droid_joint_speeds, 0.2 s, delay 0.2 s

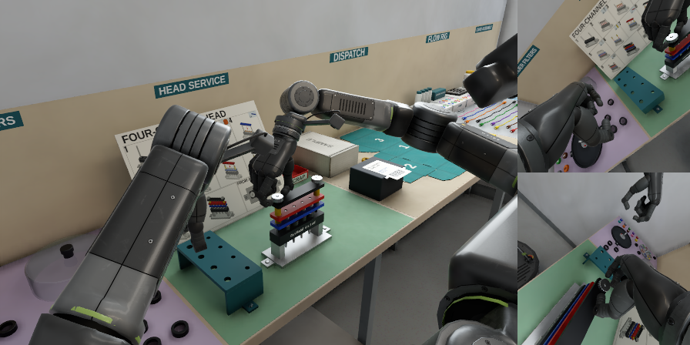R joints 105 19 -78 75 118 -77 -43, 508 24 996, 0 0 -100, -18 98 0, 21, tips 16 22 106, 17 73 108, 6 43 74, -10 40 66, -21 39 59. L joints 121 69 -80 121 88 -85 43, 442 269 1053, 0 0 -100, -99 17 0, 16, tips 17 -25 106, 17 -69 107, 6 -43 74, -10 -41 66, -22 -39 60. Torso joints 198. Base. Camera 3 489 1390, 70 -58 -43, -65 -76 -4

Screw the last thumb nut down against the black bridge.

[0.00, 0.00, 0.00, 0.00, 0.00, 0.00, 0.00, 0.90, 0.001, -0.006, -0.005, 0.002, 0.004, -0.005, 0.000, 0.000, 0.000, 0.000, 0.000, 0.000, 0.000, 0.000, 0.000, 0.00, 0.00, 0.00, 0.00, 0.00, 0.00, 0.00, 0.83, 0.000, 0.000, 0.000, 0.000, 0.000, 0.000, 0.000, 0.000, 0.000, 0.000, 0.000, 0.000, 0.000, 0.000, 0.000, 0.000, 0.000, 0.000, 0.00]
